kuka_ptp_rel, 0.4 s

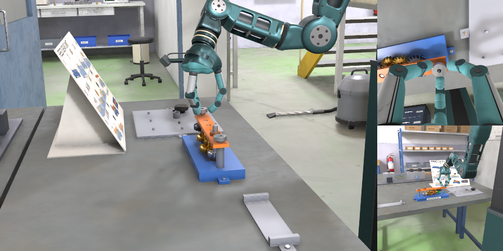R joints 24 14 97 32 -87 129, 480 -116 102, 0 0 -100, -85 -53 0, 29, tips 0 -24 152, 20 11 152, -19 11 152. Torso joints 839. Camera 1050 1047 429, -40 -87 -28, -91 42 -2

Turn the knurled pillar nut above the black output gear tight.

PTP_REL {A1 1.07, A2 8.27, A3 -12.92, A4 8.09, A5 -21.37, A6 -34.06}
GRIP(33.1)
SET_thumb({thumb_x 0.0, thumb_y -0.9, thumb_z 0.0})
SET_index({index_x 2.3, index_y 1.4, index_z 0.0})
SET_middle({middle_x -3.0, middle_y 0.6, middle_z 0.0})
